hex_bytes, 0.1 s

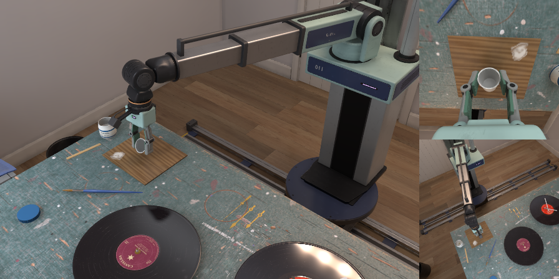R -225 829 1019, -7 99 -9, -78 0 63, 41. Camera 879, -2 62 78, 100 3 0

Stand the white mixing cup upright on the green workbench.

81778E7E38219547999FF
